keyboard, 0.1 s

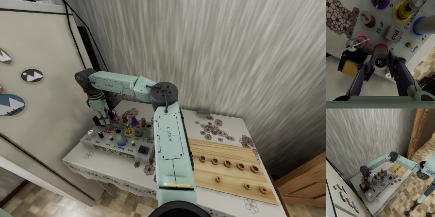R -331 431 460, 0 100 0, 24 1 -97, 41. Base. Head 20 38. Camera 565, 0 61 79, 100 0 0

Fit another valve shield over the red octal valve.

> r5 x10
